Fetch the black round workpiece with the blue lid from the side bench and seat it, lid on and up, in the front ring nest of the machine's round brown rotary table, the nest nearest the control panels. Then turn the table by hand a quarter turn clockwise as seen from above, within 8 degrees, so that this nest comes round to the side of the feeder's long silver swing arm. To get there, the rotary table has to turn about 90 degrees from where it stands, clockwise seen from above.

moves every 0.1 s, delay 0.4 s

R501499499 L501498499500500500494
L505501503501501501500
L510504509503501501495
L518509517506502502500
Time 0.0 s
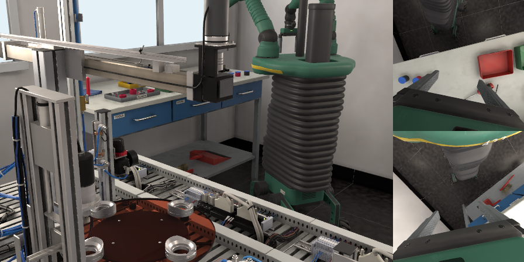C518 R651598992500600500406500465110e688489937 L537597999500600500406500466110e576506937

L525514525509503503494
L531517531511504504500
L534518534512505504495
L535519535513505504500
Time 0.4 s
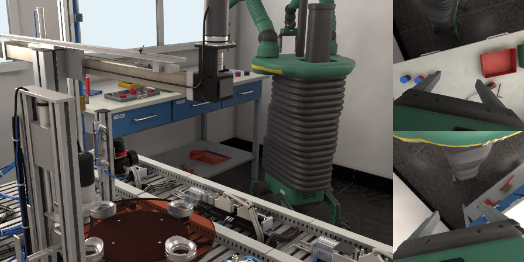C518 R651599992500600500406500465110e688489937 L540599999499600503406500467099e577506937

L535519536513505503494
L536519536513505503500
L536519535513505503495
L536518535513505503500
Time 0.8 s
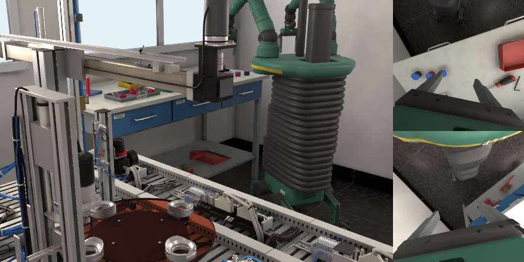C518 R651599992500600500406500465110e688489937 L551606999495599516404500472088e582505939

L536518535513505503494
L536518536513505502500
L535519536513505502495
L534518534513505502500
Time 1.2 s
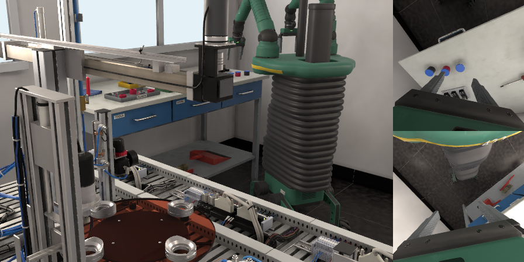C518 R651599992500600500406500465110e688489937 L565615999493594534402500479077e587508944

L533517532513505502494
L528513527511504501500
L520509520509502501500
L512505511506501500500
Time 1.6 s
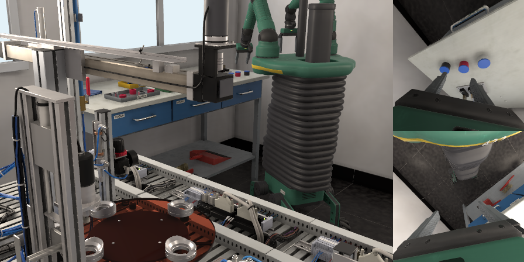C518 R651599992500600500406500465110e688489937 L582625999493585552401500487066e594514952

L505501504503501500500
hold
hold
hold
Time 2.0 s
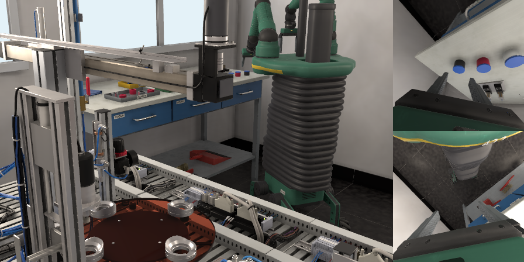C518 R651599992500600500406500465110e688489937 L593631999494577563400500491060e601522959

L500498499
hold
L500497498
L500496498
hold
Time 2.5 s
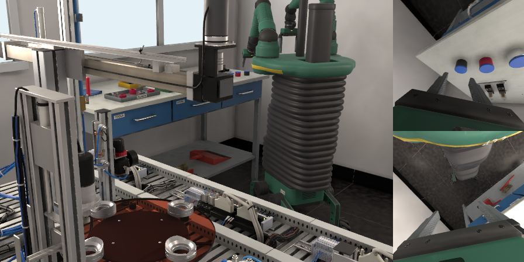C518 R651599992500600500406500465110e688489937 L593631999495576564400500492060e601523959

hold
hold
L499505503
L498511508
L497518512
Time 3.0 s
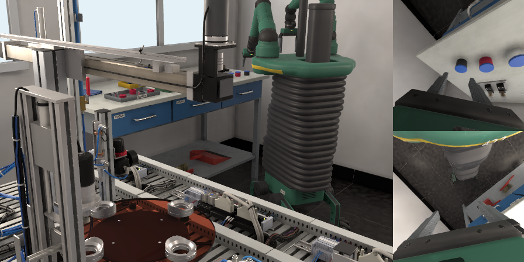C518 R651599992500600500406500465110e688489937 L593630999495576564400500492060e601523959

L497522512
L499520508500500500500
L500514503
L500506500
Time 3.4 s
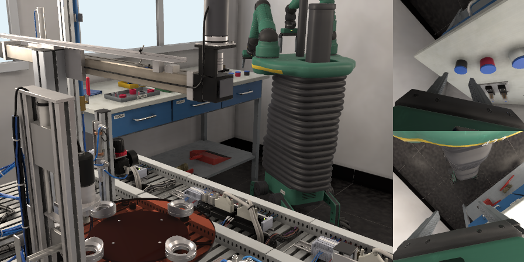C518 R651599992500600500406500465110e688489937 L593634999495577564400500492060e601525961

hold
hold
L500498499500500500474
hold
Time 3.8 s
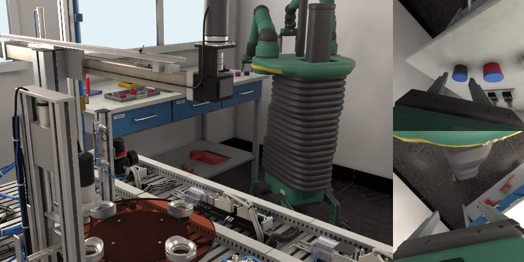C518 R651599992500600500406500465110e688489937 L592642999495577564400500492060e600534965

hold
hold
hold
L500498499500500500493
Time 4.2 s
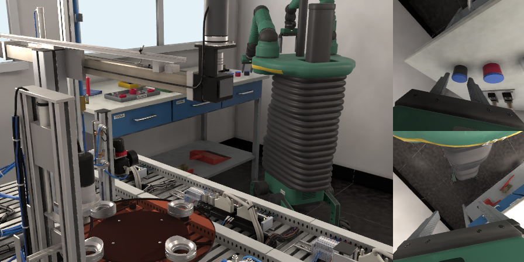C518 R651599992500600500406500465110e688489937 L592642999495577564400500492052e600534965

L500498499500500500504
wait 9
Le503501501
Le504501501
Le504501501
Le505502501
Le507502501
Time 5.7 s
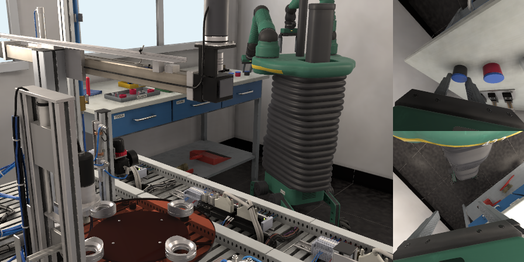C518 R651599992500600500406500465110e688489937 L592642999495577564400500492040e600534965

L500496498e508500499
L500488498e501494497
L500476498500499500500e491485493
L495461495500493500500e486475487
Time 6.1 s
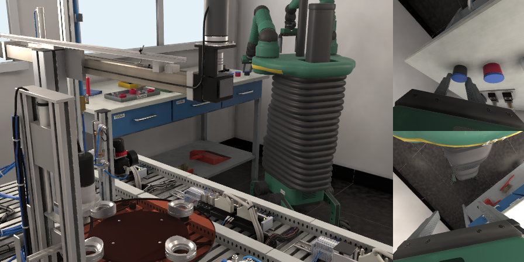C518 R651599992500600500406500465110e688489937 L592642999494577564400500492040e601534965

L487452490500487500500e489469482
L476458479500484500500e499469480
L465469469500482500500
L457482463500481500500
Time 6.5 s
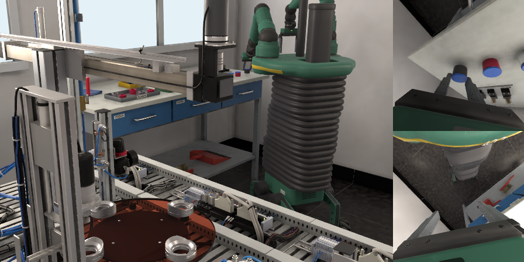C518 R651599992500600500406500465110e688489937 L592636999493577564401500490040e601531964

L453492460499480500500
L452496459499480500500
L453496458499480500500
L454496456500480500500
